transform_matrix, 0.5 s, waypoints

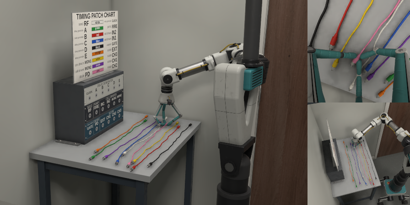R 550 -461 -20, 0 0 -100, 98 18 0, 10, tips 0 -13 167, 8 6 166, -10 7 167. Base. Camera -414 1269 656, 50 -83 -26, -85 -52 2
matrix: -0.181 0.983 -0.003 0.550 0.983 0.181 -0.001 -0.461 0.000 -0.003 -1.000 -0.020; gripper: 0.010; thumb: 0.000 -0.013 0.167; index: 0.008 0.006 0.166; middle: -0.010 0.007 0.167
base: 0.000 0.000 0.000

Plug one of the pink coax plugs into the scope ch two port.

gripper: 0.000; thumb: 0.000 -0.003 0.163; index: 0.001 0.001 0.162; middle: -0.001 0.001 0.162
